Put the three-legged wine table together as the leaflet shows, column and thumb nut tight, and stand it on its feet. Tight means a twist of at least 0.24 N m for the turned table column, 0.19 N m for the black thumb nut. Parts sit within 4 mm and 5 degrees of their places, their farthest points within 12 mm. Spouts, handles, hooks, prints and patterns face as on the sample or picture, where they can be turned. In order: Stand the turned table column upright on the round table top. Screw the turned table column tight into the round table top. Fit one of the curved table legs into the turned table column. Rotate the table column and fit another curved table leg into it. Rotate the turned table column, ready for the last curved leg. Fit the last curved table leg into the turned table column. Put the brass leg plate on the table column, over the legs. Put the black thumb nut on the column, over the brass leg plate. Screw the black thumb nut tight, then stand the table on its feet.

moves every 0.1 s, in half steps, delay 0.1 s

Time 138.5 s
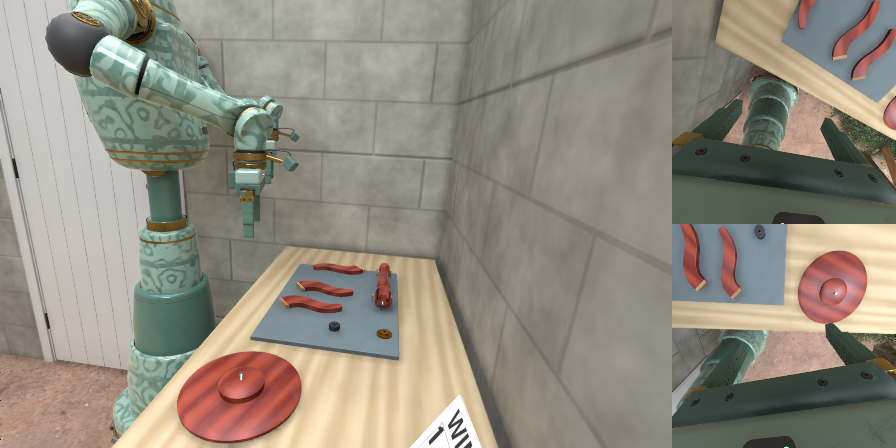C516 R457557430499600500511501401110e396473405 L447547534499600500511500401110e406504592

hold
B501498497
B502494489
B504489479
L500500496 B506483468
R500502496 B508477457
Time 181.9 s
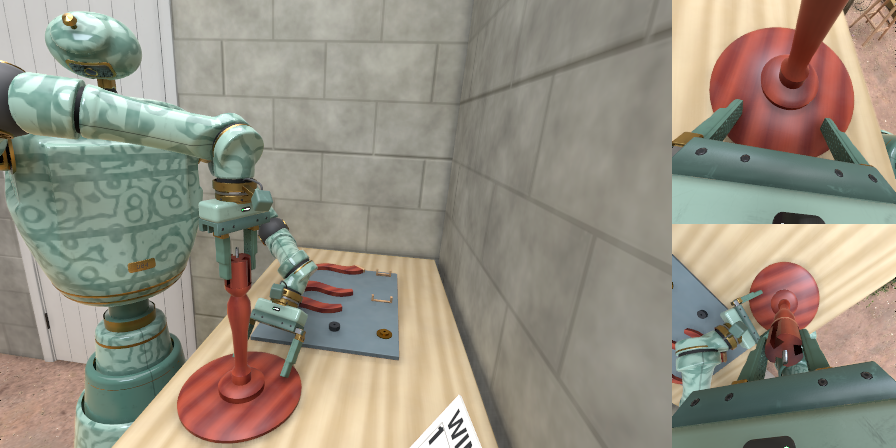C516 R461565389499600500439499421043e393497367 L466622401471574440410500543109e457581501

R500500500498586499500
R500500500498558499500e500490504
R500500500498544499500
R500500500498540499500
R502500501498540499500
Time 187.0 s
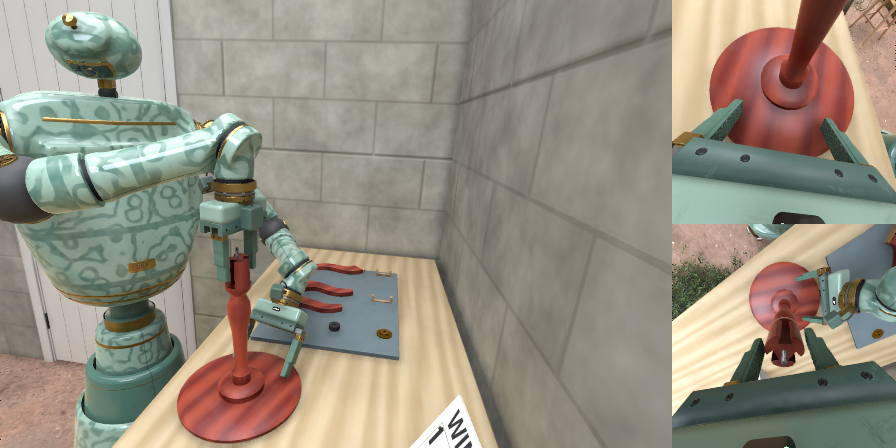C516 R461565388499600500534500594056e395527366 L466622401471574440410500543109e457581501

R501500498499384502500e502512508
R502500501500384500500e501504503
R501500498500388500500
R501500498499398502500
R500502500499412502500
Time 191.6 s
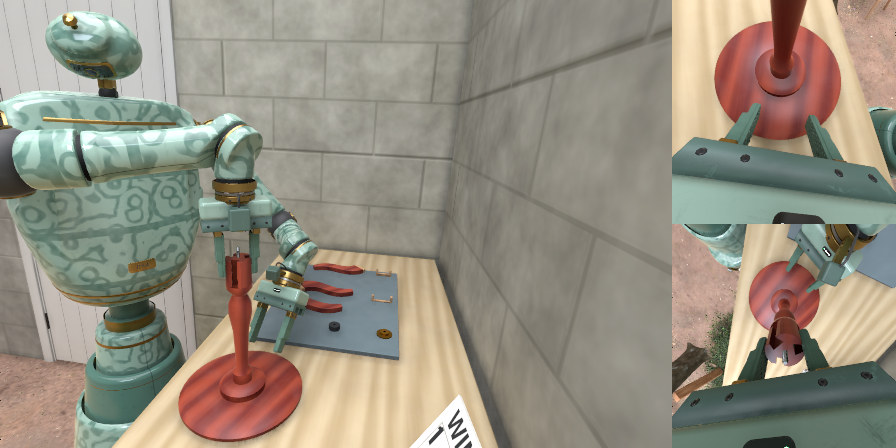C516 R461565389500600500591501542043e394516363 L467614411473582449417507555064e463576506

L511482639532544459500
L513484645535538462500e529440578
L513484645535530467500
L514486643534524473500
L513496633531518481500
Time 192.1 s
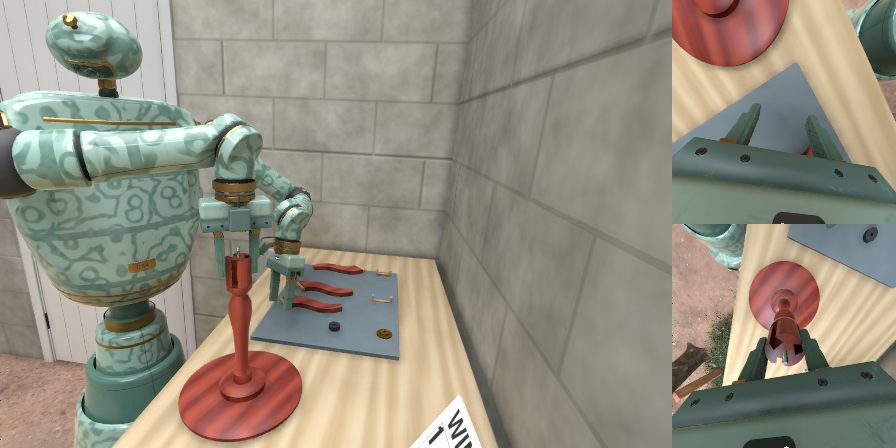C516 R461565389500600500591501542043e394516363 L471609450494599484445510583064e472557531

L511510616528512486500
L506518584519506490500
L503520552512504495500
L501514526
hold
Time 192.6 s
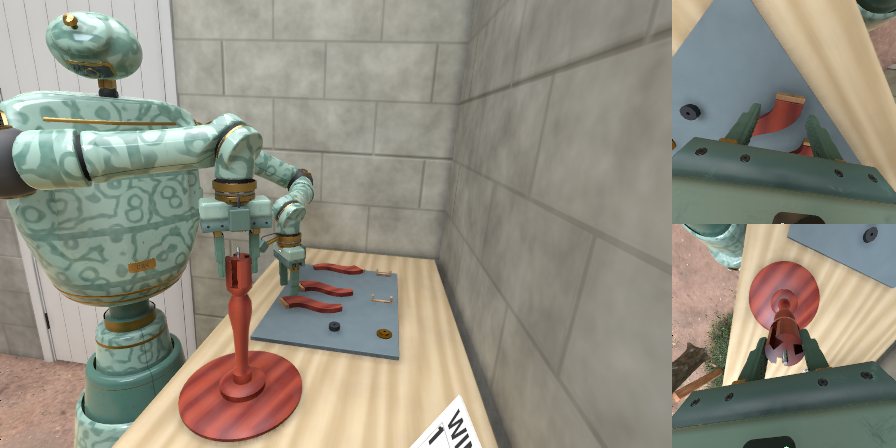C516 R461565389500600500591501542043e394516363 L472612469501600499451502587064e472548541

hold
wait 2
L500512504
L500526509502502501500
L500540509502504501500
L499546506502504501500
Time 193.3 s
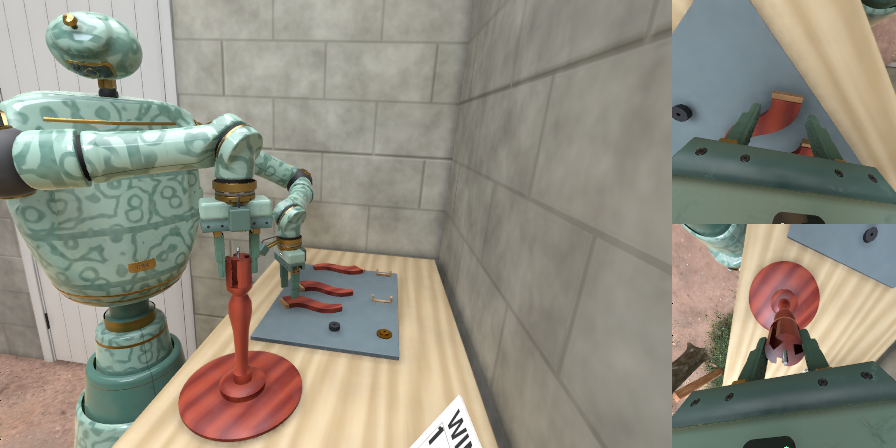C516 R461565389500600500591501542043e394516363 L473615471501600500451500587064e471548542

L500540504
L501528503
L498514499
hold
hold
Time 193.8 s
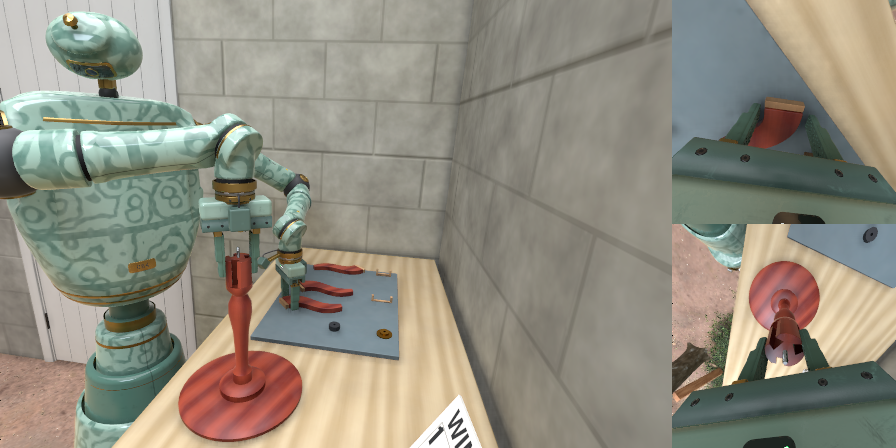C516 R461565389500600500591501542043e394516363 L473624471500600501453499588064e469552541

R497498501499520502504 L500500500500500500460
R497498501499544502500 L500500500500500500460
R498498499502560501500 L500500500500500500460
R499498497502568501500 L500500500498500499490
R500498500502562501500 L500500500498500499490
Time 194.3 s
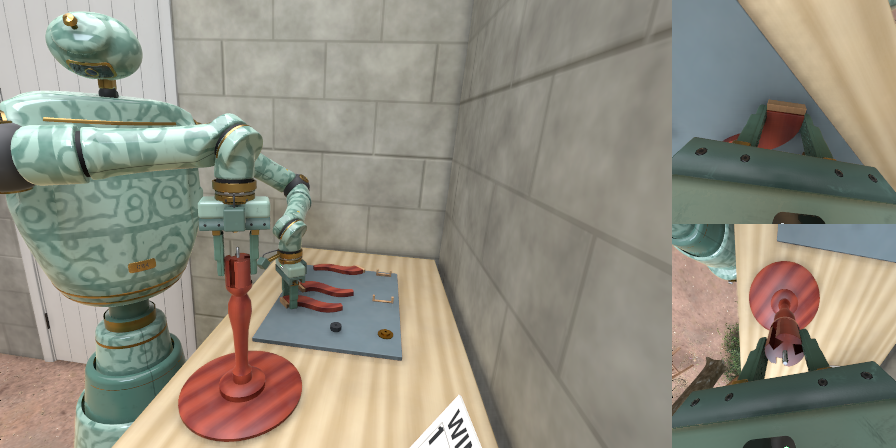C516 R461565389499600500599501517043e393514363 L473624471500600501453499588046e469552541

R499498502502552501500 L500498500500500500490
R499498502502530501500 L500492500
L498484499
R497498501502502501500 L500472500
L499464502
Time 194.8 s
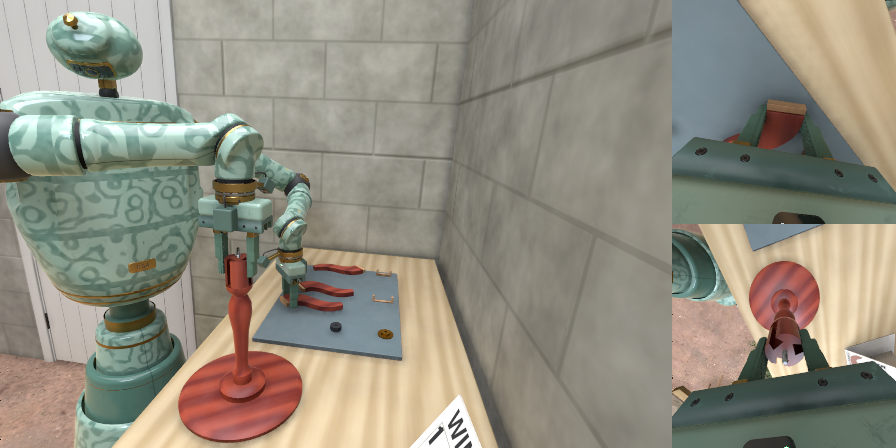C516 R461565389499600500598501480043e393511363 L473622471500600500453500588046e470551541

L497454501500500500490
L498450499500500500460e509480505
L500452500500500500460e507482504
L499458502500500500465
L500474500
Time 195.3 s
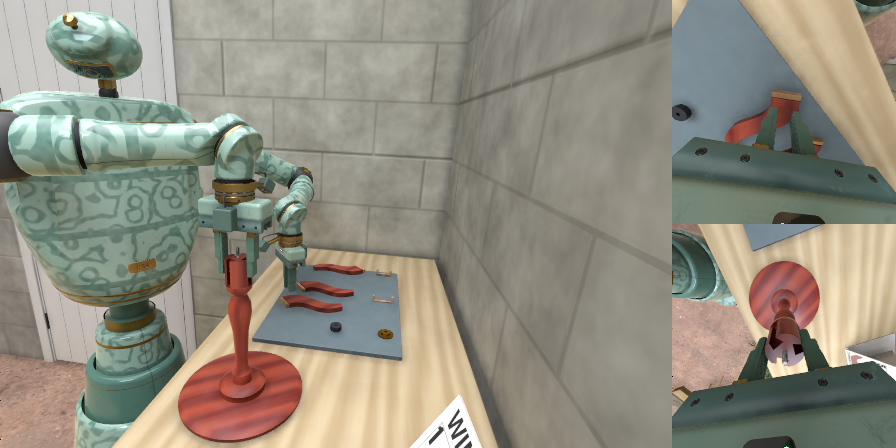C516 R461565389499600500598501479043e393511363 L473611471500600500453500588006e472546542

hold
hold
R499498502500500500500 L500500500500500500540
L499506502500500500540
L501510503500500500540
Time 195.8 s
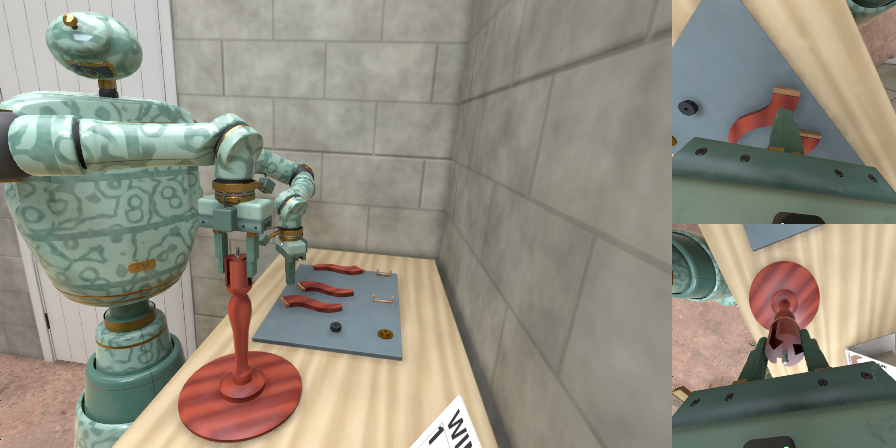C516 R461565389499600500598501479043e393511363 L473608471500600500453500588000e473544543

L501508503500500500533
hold
hold
hold
hold
L498516499
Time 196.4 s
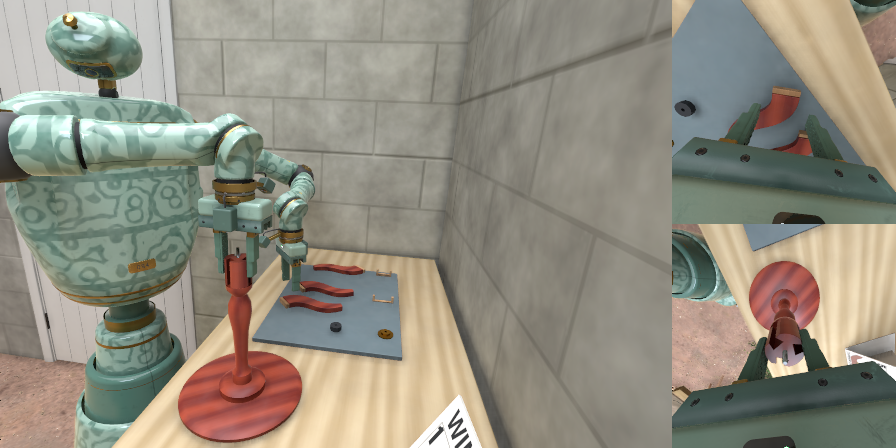C516 R461565389499600500598501479043e393511363 L473609471500600500453500588064e472545543

L497534501500502500500
L497552501
L499558502
L499548502
L497532501
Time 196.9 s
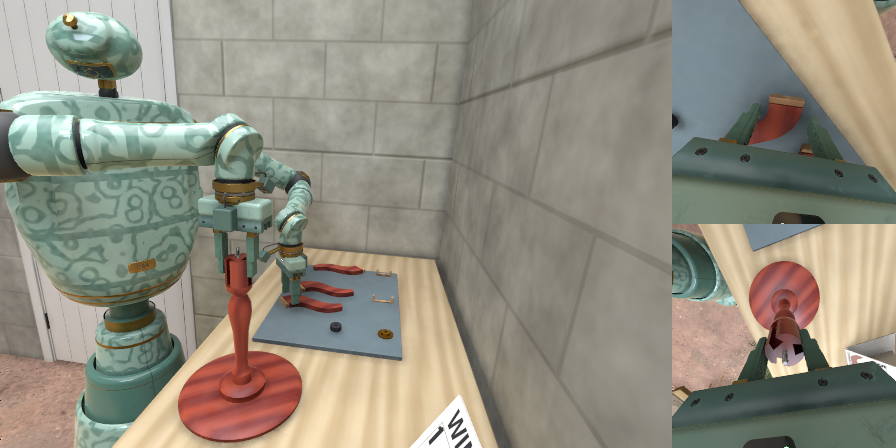C516 R461565389499600500598501479043e393511363 L473621471500600500454500589064e470550542

L498516499
hold
hold
R498498499500500500540 L499498502500502500460
R498498499500500500540 L499498502500502500460
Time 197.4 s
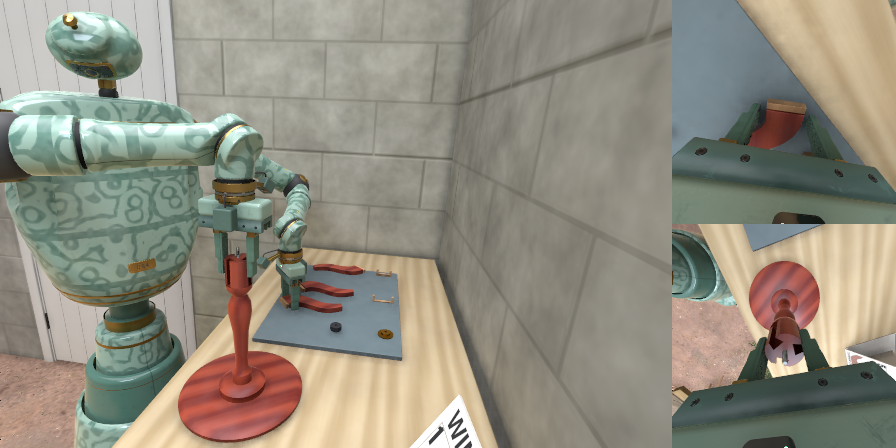C516 R461565389499600500598501479043e393511363 L473624471500600500454500589064e469552541

R500500500500500500540 L500500500500500500460
R500500500500500500528 L500500500500500500490
L500500500498500499490
L500500500498500499490
hold
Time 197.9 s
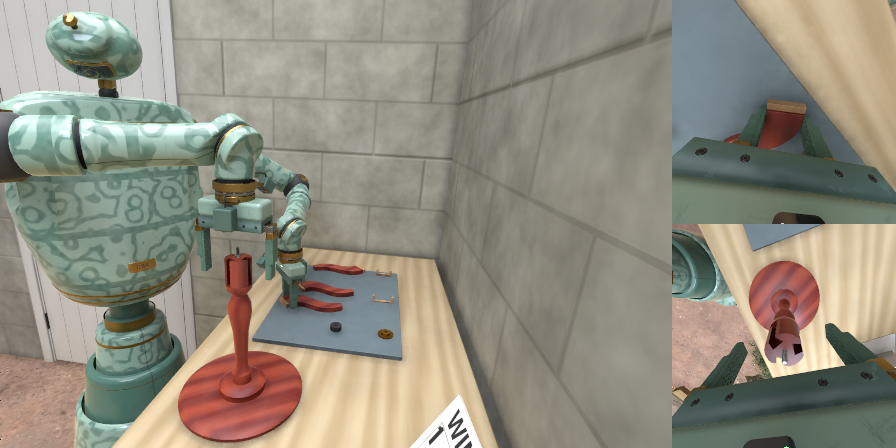C516 R461565389499600500598501479110e393511363 L473624472500600500454500589046e469552542

hold
R499496502
R499482502500494500500
R500460500499484497500 L500496500
R506428501496474491500 L500480500
R517400503492468482500 L499458497
R528382511484466471500 L499426493497504501500
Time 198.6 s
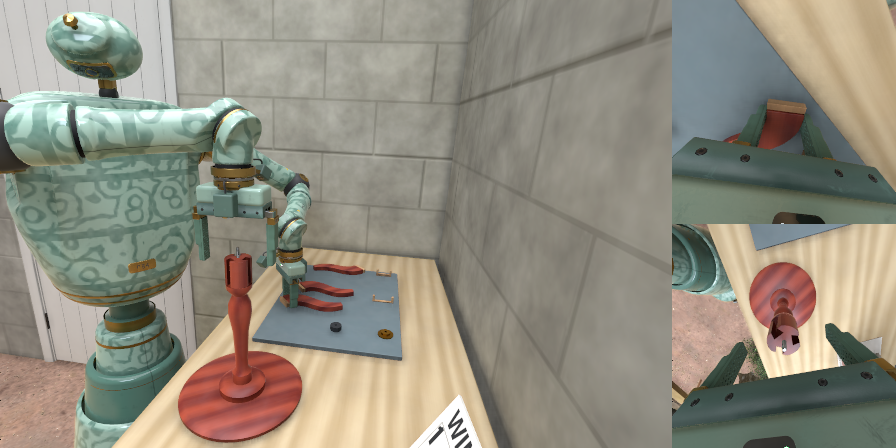C516 R462557389502600499599498490110e393507363 L473622472500600500454500589046e469551542

R536376522480466461500 L501400482493508501500
R538384539480468461500 L503392458482518504500
R533400548482472467500 L506396432469530506500
R524428543487482479500 L507408410455540507500e507498492
R515454531492490489500 L508420396444544505500
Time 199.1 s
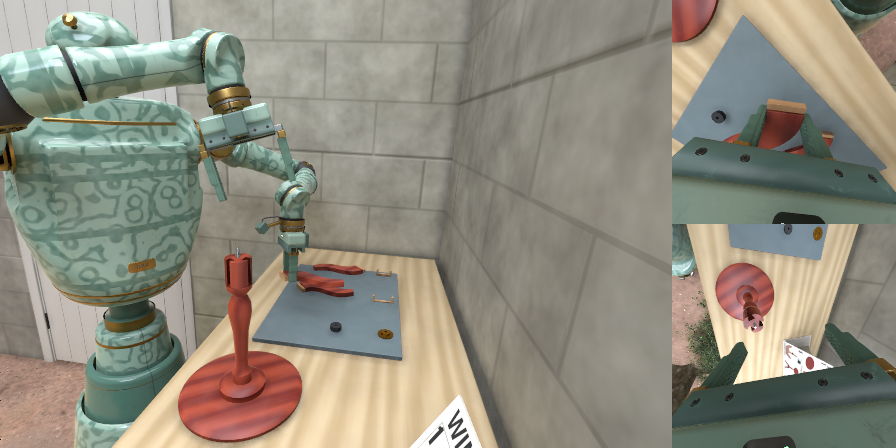C516 R471525397535593488592468524110e393493367 L474596461496599484469514594046e475542541

R505478516 L506428391434542504500
L503428392427538503500
L500426394423530498500
L499422396421522497500e464582475
L498418398420516496500
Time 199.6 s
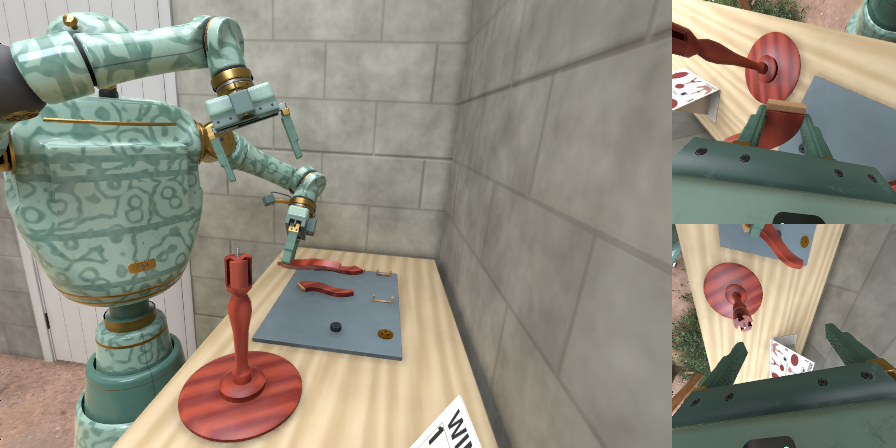C516 R472521400538591487590466527110e393492369 L474579435481576438497562578046e472550539

L494416396419510493500
R500500500 L493414390421502490500
L490416387427496491500
L486426386439496494500
L483440394456496496500
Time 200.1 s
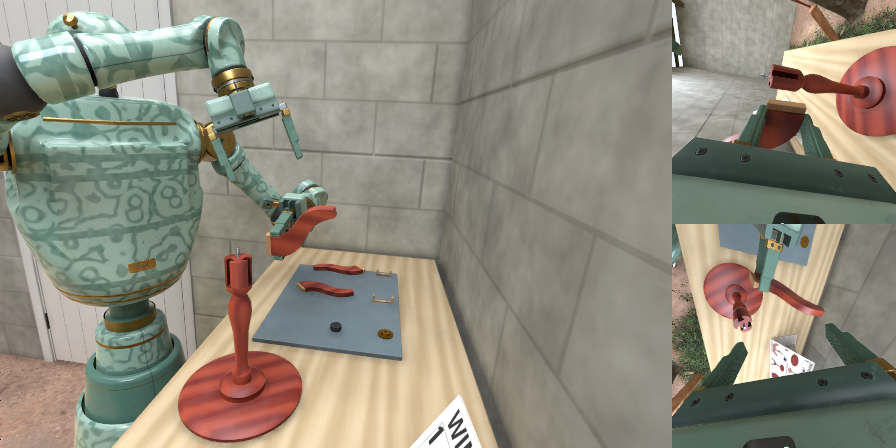C516 R472521400538592487590466527110e393492369 L473557407477521405508598520046e460575520

L485460416474496497500e472532406
L488480443488496498500
L492492473
L498498492
hold
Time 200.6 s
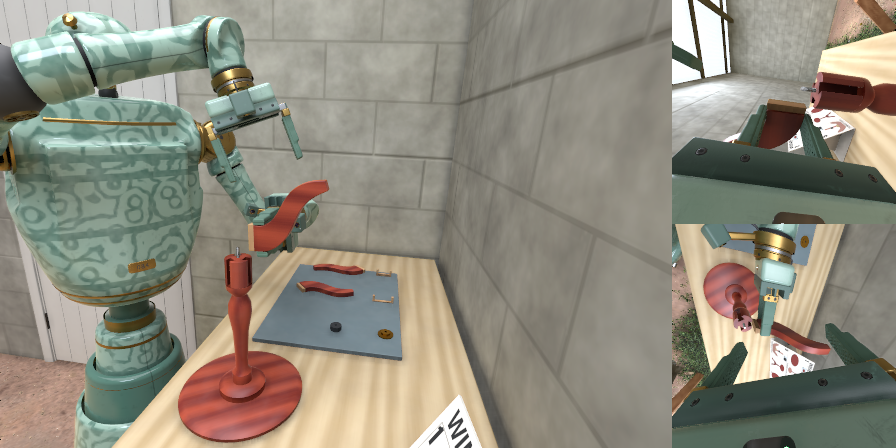C516 R472521400538592487590466526110e393492369 L470548388480500402510599498046e455583500

hold
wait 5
R496498503
hold
hold
hold
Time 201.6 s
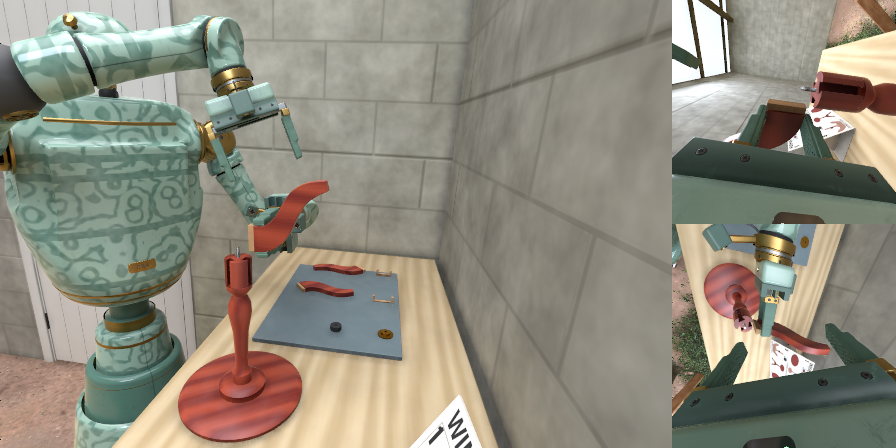C516 R472521400538592487590466526110e393491369 L470548388480500402510599498046e455583499

L498500499
L496502495499502502500
L494504494
L493506492499502502500
L493506492
L495506493499502502500
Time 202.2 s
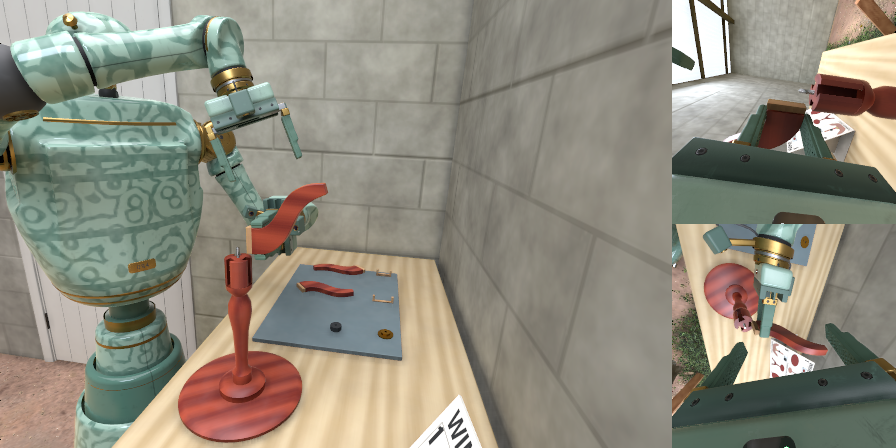C516 R472521400538592487590466526110e393491369 L469550387479499402508600497046e454583498

L496506495
L497506498
L497506501
L499506502
L500508500
